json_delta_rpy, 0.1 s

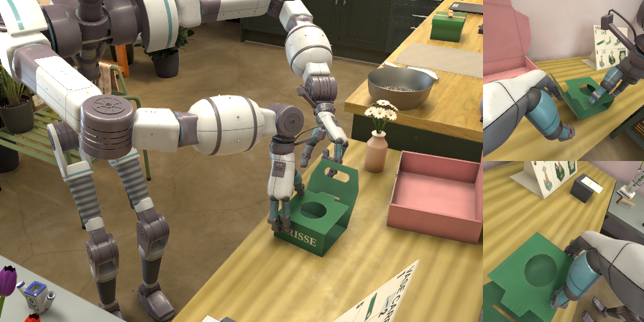R 688 268 74, -4 33 -94, 47 -83 -31, 106, tips 21 -5 153, 30 121 155, 6 121 154. L 614 424 109, 11 -58 -81, -98 -18 0, 47, tips 21 -12 153, 22 -105 154, 9 -54 93. Base. Camera 1530 -465 918, -70 48 -53, 57 82 -2

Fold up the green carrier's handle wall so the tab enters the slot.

{"right": {"grip": 0.88}}
